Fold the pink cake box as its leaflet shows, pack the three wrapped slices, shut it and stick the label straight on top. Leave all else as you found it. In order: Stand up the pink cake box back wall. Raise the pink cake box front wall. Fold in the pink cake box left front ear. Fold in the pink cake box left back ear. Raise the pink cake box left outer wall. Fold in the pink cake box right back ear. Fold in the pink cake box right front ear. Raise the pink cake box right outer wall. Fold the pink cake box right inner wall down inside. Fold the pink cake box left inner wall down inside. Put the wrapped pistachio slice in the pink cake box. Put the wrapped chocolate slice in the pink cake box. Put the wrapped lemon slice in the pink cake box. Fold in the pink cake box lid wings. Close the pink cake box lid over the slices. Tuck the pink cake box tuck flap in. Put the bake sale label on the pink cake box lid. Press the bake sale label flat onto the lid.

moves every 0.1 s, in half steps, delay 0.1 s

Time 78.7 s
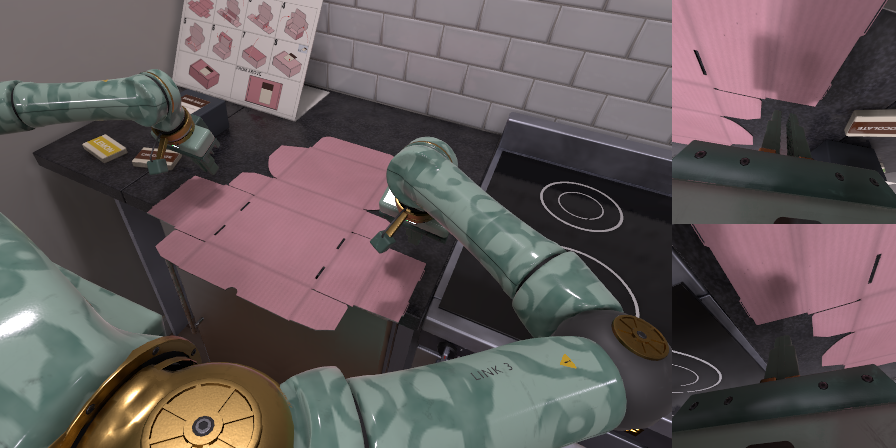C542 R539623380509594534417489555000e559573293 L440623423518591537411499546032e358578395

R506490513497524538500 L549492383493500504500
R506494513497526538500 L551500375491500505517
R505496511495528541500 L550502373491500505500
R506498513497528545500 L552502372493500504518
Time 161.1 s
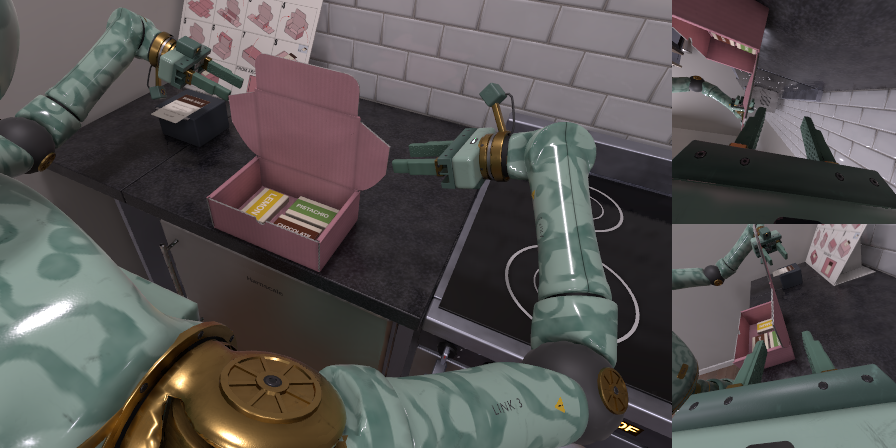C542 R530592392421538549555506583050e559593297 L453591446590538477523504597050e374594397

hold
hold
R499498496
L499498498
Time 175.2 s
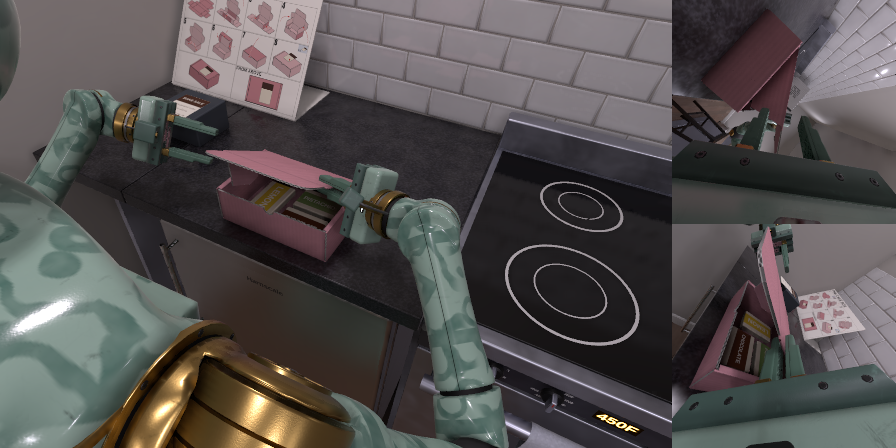C542 R497604389433521572521413545006e542623285 L449597411596528494528415544045e361627369

L526422481501464535500e489428579
L548450466501460542500e516414589
L572474450500452546500e559396599
L584486440501448548500e604374601
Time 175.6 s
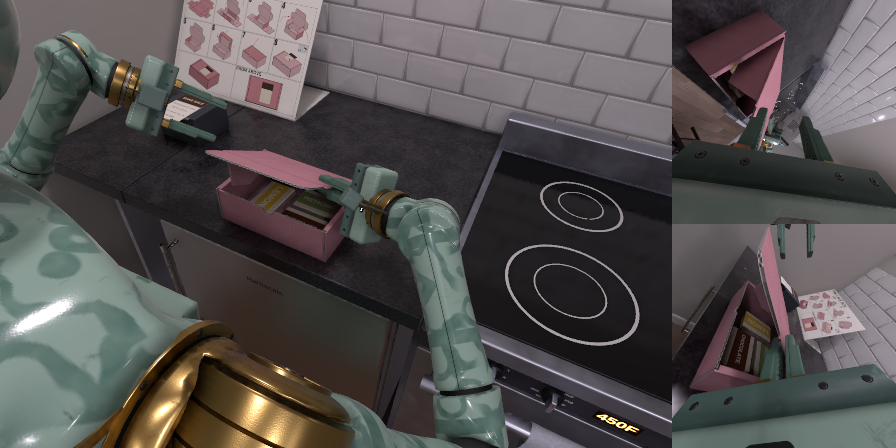C542 R497604389433521572521413545006e542623285 L459586405581555521538424553046e366609388

L583488436501448550500e638342591
L581488437502448552500
L579488437503450549500
L574496437504458539500
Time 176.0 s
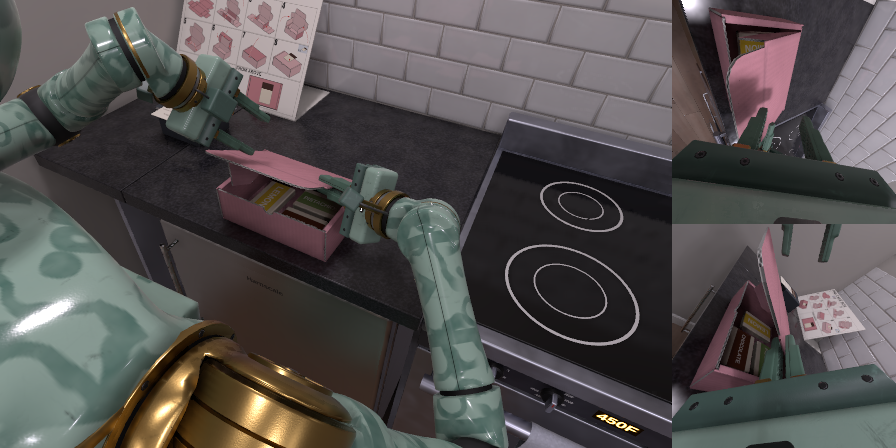C542 R497604389433521572521413545006e542623285 L476584392544577546540437566046e397571401

L567506441502472527500e621388459
L542506461500486513500e572452469
L515502483
hold
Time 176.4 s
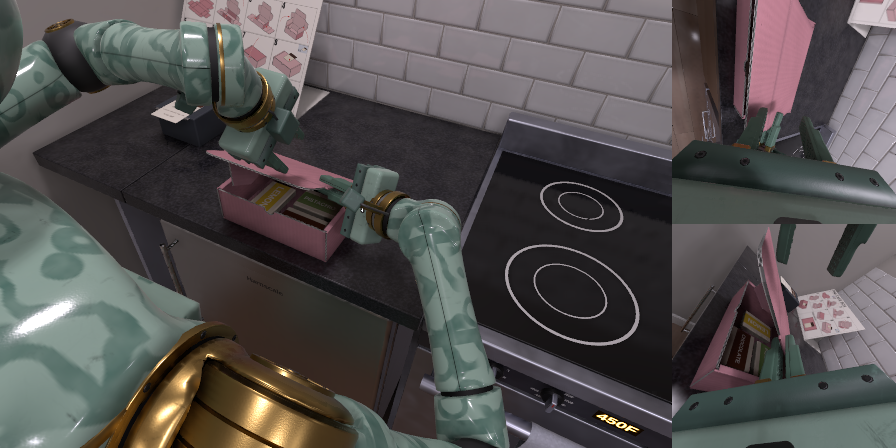C542 R497604389433521572521413545006e542623285 L486584383527581553538441571046e413556395

hold
L495528491498502501500
L491556486496502501500
L496566495
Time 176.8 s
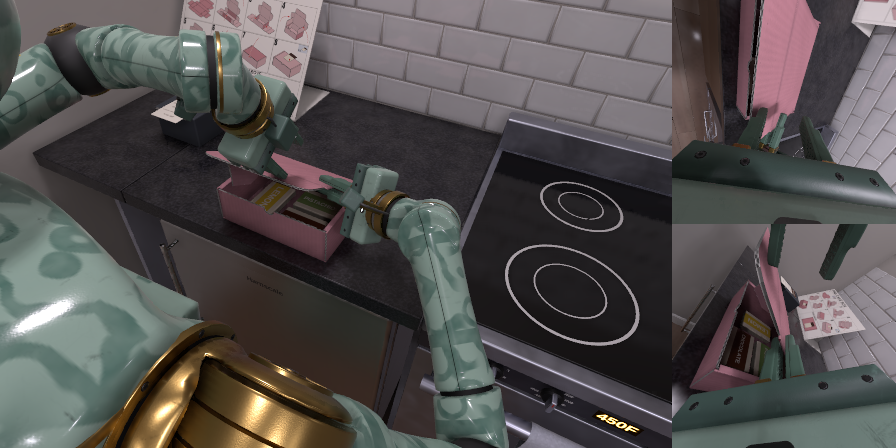C542 R497604389434521572520413545006e542623284 L485590382528581551539442571045e413559396

L503562510e499566503
L511556522
L513546529
L517532533
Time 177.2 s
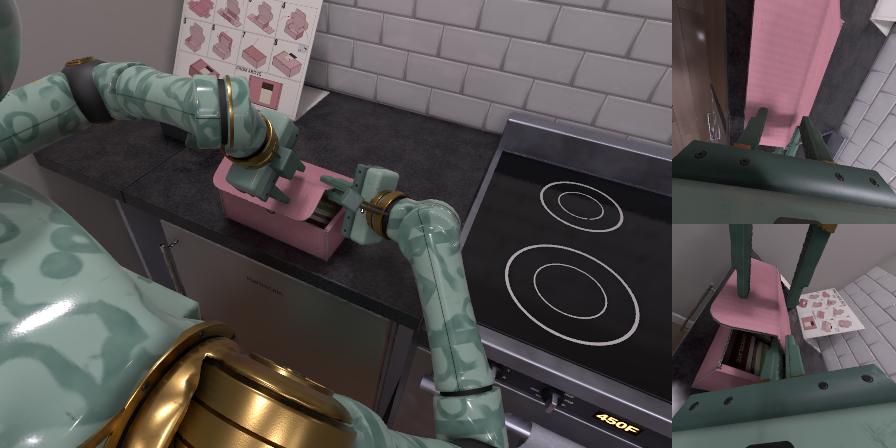C542 R498604389434521572521413545006e542623285 L487601385527582550540443572046e413571396

R496496495503498501500 L517522533504500499497
R494504494511498496500 L510520518511500494500
R493514490518498492500 L501522504520498490500
R492520488524498488500 L494524495525498486500
